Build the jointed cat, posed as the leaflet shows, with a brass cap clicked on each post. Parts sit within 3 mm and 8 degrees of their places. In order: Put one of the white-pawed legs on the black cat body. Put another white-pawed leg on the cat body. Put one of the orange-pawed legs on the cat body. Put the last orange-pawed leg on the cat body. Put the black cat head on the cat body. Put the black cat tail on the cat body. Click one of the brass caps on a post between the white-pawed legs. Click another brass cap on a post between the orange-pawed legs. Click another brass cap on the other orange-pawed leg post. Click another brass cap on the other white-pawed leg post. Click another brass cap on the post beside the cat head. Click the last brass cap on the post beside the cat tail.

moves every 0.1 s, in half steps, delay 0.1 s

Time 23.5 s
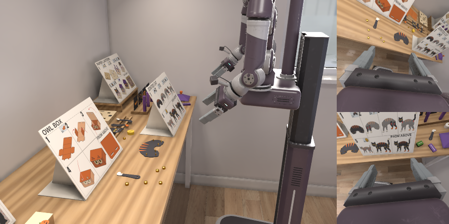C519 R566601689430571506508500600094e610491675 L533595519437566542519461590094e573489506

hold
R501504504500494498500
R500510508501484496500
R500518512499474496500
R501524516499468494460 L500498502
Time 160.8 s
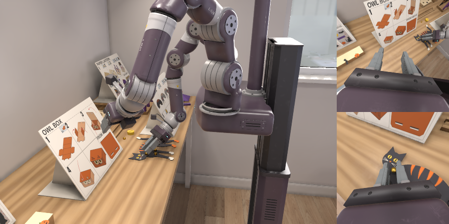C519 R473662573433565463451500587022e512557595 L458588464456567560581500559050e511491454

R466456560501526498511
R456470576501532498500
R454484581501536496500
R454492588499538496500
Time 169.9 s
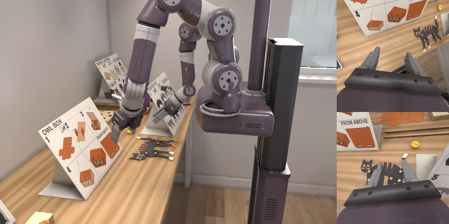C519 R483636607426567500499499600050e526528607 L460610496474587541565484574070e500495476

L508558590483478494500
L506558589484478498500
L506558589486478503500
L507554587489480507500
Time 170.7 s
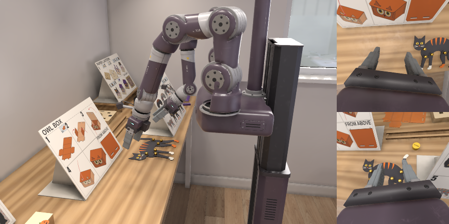C519 R483635607426567499498500600050e526527607 L462634531469594514541500591070e510520504

L500546578498484516500
L499552593503482520500
L500552596506482524500
L501552594510482525500
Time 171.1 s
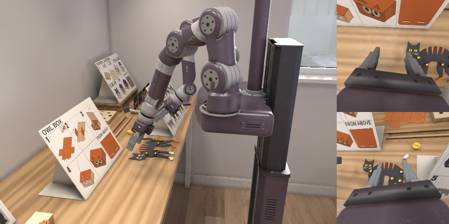C519 R483635606426567499498500600050e526527607 L462644547458590508529505595070e512533515

L503554592514484526500
L501552579513490522500e506570566
L502546554512494515500
L501532528508498507500
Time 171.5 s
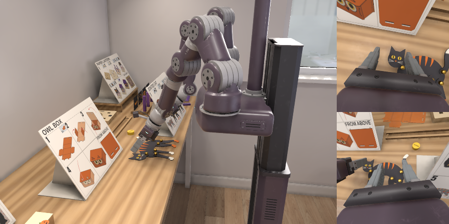C519 R483635607426567499498500600050e526527607 L462657567441581508517502599070e515553530

L501514509505500504500
hold
hold
hold
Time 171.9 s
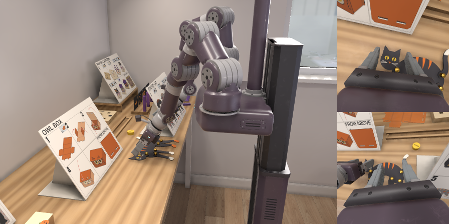C519 R483635606426567499498500600050e526527607 L462660569439579509516500599070e516556531

hold
hold
L499498497
hold
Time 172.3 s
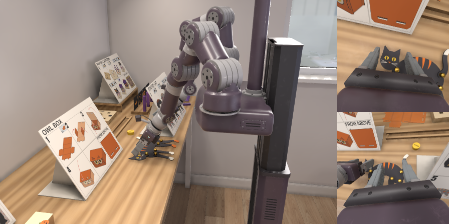C519 R483635607426567498498500600050e526527607 L462660569439579510516500599070e516556531

L499498497
hold
hold
L498510495500498500500
L494520492500496500500
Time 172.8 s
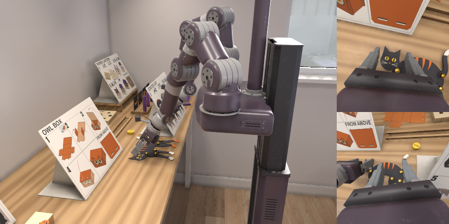C519 R483635607426567499498500600050e526527607 L461660569439579510516500599070e516556531

L494522492
L495518496502498501500
L499514496
L501510496
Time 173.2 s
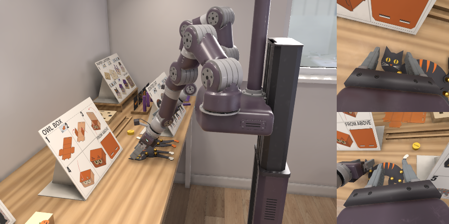C519 R483635607426567499498500600050e526527607 L460664568439579508514500599070e514560531

L503504499
L503504499
L501504498
L501502498
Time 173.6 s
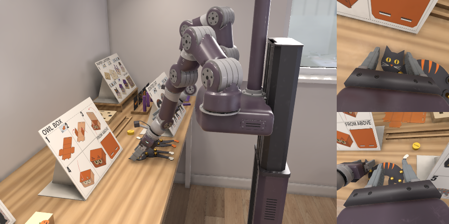C519 R483635607426567499498500600050e526527607 L460666568439579509514500599070e515562531

hold
L503498499500500500484
hold
L501498498
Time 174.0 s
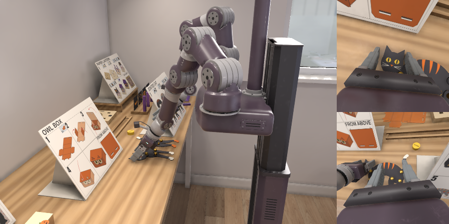C519 R483635607426567499498500600050e526527607 L460667568439579509514500599070e514562531

hold
hold
L501500498500500500494
hold
